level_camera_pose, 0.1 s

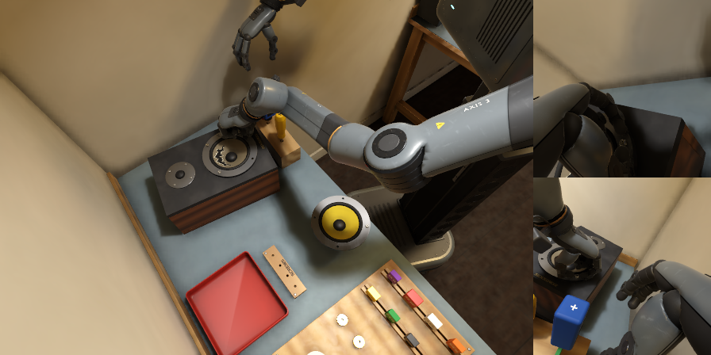R -77 656 737, 3 97 -25, -89 -9 -44, 64, tips 16 6 123, 27 87 125, 6 87 125, -16 88 121. L -146 769 569, 0 100 0, 97 0 -23, 4, tips 17 -32 108, 25 -61 109, 6 -44 74, -13 -40 67. Base. Camera 928, -7 87 48, 100 9 0
R481664434503597475411491456064t500500500i500500500m500500500r500500500 L464692392500600500597500477004t500500500i500500500m500500500r500500500 B500500500

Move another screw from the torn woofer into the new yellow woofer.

R481664434503597475411491456065t500500501 L464692392500600500597500477003t500498500i500503500
